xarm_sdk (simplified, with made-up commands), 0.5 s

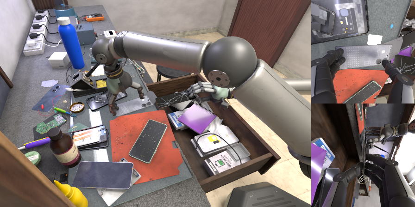R 491 414 24, 18 98 -12, 2 12 99, 0, tips 0 -6 145, 23 12 144, 0 10 144, -23 6 147. L 485 685 32, 5 -22 -98, 21 -95 22, 92, tips 0 57 145, 23 -55 147, 0 -52 147, -23 -68 145. Camera -27 682 514, 70 -15 -70, -19 -98 2
right.set_servo_cartesian([491.2, 414.2, 23.8, 97.1, 0.0, 169.4])
right.set_gripper_position(0)
right.move_thumb(0.0, -5.8, 144.7)
right.move_index(23.0, 11.8, 144.3)
right.move_middle(0.0, 9.6, 143.5)
right.move_ring(-23.0, 5.7, 146.7)
left.set_servo_cartesian([485.0, 684.6, 31.5, 167.2, 0.1, 12.2])
left.set_gripper_position(617)
left.move_thumb(0.0, 57.3, 145.2)
left.move_index(23.0, -55.0, 146.6)
left.move_middle(0.0, -51.9, 146.7)
left.move_ring(-23.0, -68.2, 144.6)

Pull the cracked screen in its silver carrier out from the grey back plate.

right.set_servo_cartesian([480.7, 409.0, 38.1, 97.1, -0.1, 169.5])
right.set_gripper_position(2)
right.move_thumb(0.0, 10.9, 136.3)
right.move_index(23.0, 1.8, 139.3)
right.move_middle(0.0, 6.2, 141.6)
right.move_ring(-23.0, -9.6, 139.0)
left.set_servo_cartesian([478.2, 725.5, 23.8, 165.5, -0.3, 17.3])
left.set_gripper_position(663)
left.move_thumb(0.0, 57.3, 144.8)
left.move_index(23.0, -56.6, 146.6)
left.move_middle(0.0, -57.8, 146.8)
left.move_ring(-23.0, -54.3, 146.9)
